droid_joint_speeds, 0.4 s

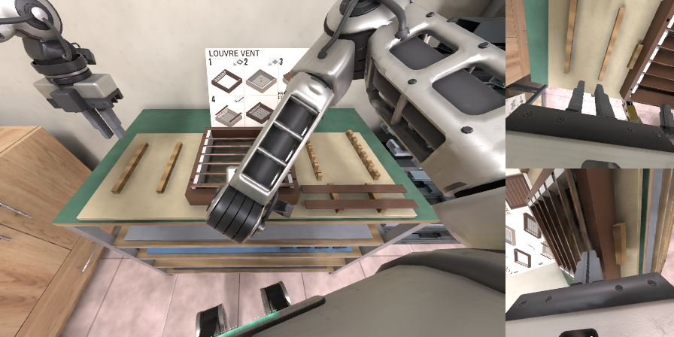R joints 105 7 -122 133 -127 95 57, 362 -73 86, 68 -20 -71, -68 20 -70, 2. L joints 113 33 -112 78 -69 86 24, 522 194 200, 0 0 -100, -29 -96 0, 20. Torso joints 391. Base. Head -17 49. Camera 115 -23 441, 63 -19 -75, -29 -96 0

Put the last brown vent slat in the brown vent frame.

[0.00, 0.00, 0.00, 0.00, 0.00, 0.00, 0.00, 0.89, 0.00, 0.00, 0.00, 0.00, 0.00, 0.00, 0.00, 0.82, 0.000, 0.000, 0.000, 0.000, 0.00, 0.00]
